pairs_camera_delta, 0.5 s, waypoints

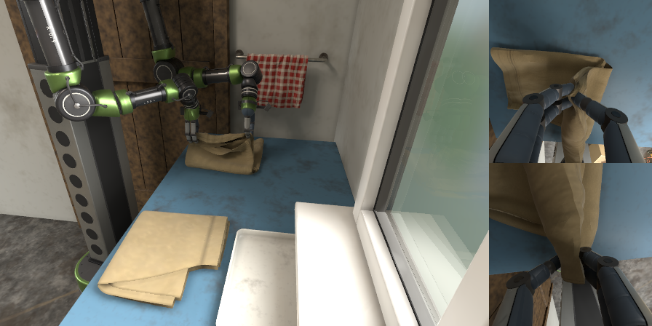R -205 -95 1193, -2 90 44, -14 43 -89, 2, tips 0 -16 143, 12 3 146, -12 3 146. L 15 -115 1176, -1 88 48, -14 48 -87, 0, tips 0 8 143, 12 -3 146, -12 -2 146. Base. Camera 597, 2 -88 -48

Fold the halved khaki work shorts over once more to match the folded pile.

R: position x=+4 y=-3 z=+37 rotation rx=-0.8 ry=-0.1 rz=+0.0 grip=-2 thumb thumb_x=+0 thumb_y=+28 thumb_z=-15 index index_x=+0 index_y=-23 index_z=-14 middle middle_x=+0 middle_y=-23 middle_z=-13 | L: position x=+8 y=-7 z=+53 rotation rx=+0.4 ry=+0.1 rz=+0.0 thumb thumb_x=+0 thumb_y=-26 thumb_z=-16 index index_x=+0 index_y=+23 index_z=-14 middle middle_x=+0 middle_y=+24 middle_z=-14 | base forward=+0 left=+0 turn_left=+0.0
